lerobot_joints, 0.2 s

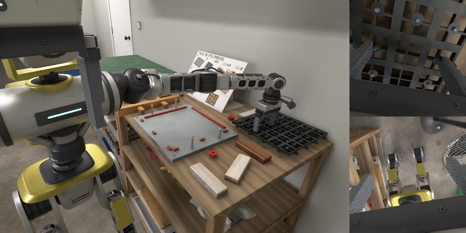R joints 152 15 -121 74 -32 101 -133, 395 -86 1258, 0 0 -100, 0 -100 0, 110. L joints 47 81 -38 33 79 -90 -60, 273 748 901, 0 0 -100, -16 -99 0, 101. Torso joints 391. Base. Camera 603 -96 1364, -66 59 -46, 66 75 2
{"right_j1.pos": 151.9, "right_j2.pos": 15.4, "right_j3.pos": -121.3, "right_j4.pos": 74.3, "right_j5.pos": -32.3, "right_j6.pos": 100.7, "right_j7.pos": -132.7, "right_grip.pos": 100, "left_j1.pos": 47.1, "left_j2.pos": 80.6, "left_j3.pos": -38.0, "left_j4.pos": 33.2, "left_j5.pos": 78.5, "left_j6.pos": -90.0, "left_j7.pos": -59.8, "left_grip.pos": 92, "t1.pos": 390.6, "forward.pos": 0.0, "left.pos": 0.0, "turn_left.pos": 0.0}

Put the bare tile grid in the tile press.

{"right_j1.pos": 152.0, "right_j2.pos": 15.5, "right_j3.pos": -121.3, "right_j4.pos": 74.5, "right_j5.pos": -32.3, "right_j6.pos": 100.7, "right_j7.pos": -132.7, "right_grip.pos": 100, "left_j1.pos": 48.7, "left_j2.pos": 84.0, "left_j3.pos": -36.9, "left_j4.pos": 39.5, "left_j5.pos": 78.3, "left_j6.pos": -94.4, "left_j7.pos": -57.1, "left_grip.pos": 82, "t1.pos": 390.8, "forward.pos": -0.1, "left.pos": 0.0, "turn_left.pos": 0.0}
